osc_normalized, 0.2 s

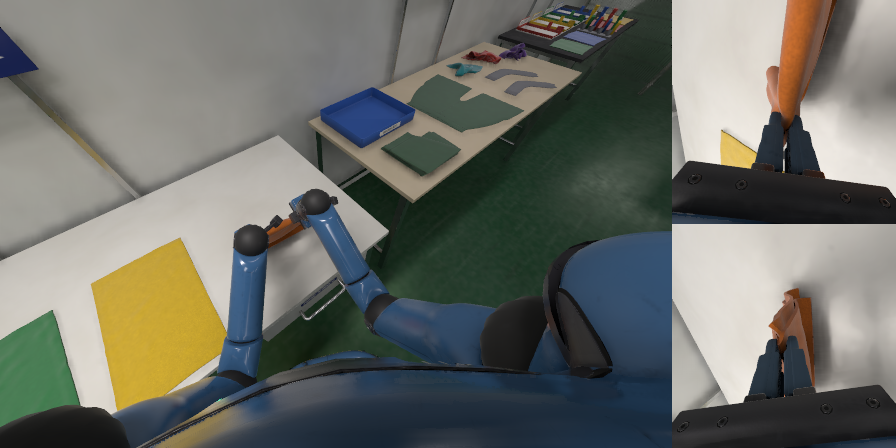R 601 10 948, 50 25 -83, -75 -36 -56, 9. L 523 169 948, 50 24 -83, -75 -36 -56, 9. Base. Head -12 55. Camera 101 -15 1596, 56 -12 -82, -21 -98 0

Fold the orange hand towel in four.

[-0.097, -0.039, -0.081, 0.001, -0.013, -0.001, 0.89, -0.097, -0.043, -0.080, 0.012, -0.017, 0.007, 0.88, 0.000, 0.000, 0.000, 0.000, 0.000]
